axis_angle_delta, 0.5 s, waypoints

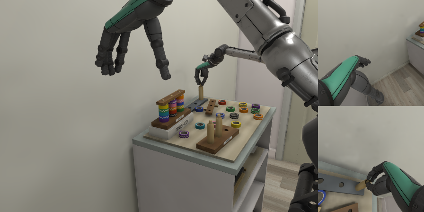R 694 -466 123, 7 -2 -100, 95 -29 7, 6, tips 15 38 123, 23 59 125, 6 59 125, -10 40 65, -21 39 59. L 406 436 422, 0 0 -100, -100 0 0, 96, tips 15 12 123, 21 -106 124, 4 -106 125, -13 -107 122, -28 -104 102. Base. Camera 105 811 532, 53 -77 -36, -83 -55 -5

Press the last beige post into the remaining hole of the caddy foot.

right position: 0.0 0.0 -0.9; gripper: 0.0; thumb: 0.1 1.0 -0.4; index: -0.1 -0.5 -0.2; middle: 0.0 -0.5 -0.2; ring: 0.0 0.0 -0.5; little: 0.1 0.0 -0.4
left position: 0.0 0.0 0.0
base: 0.0 0.0 0.0
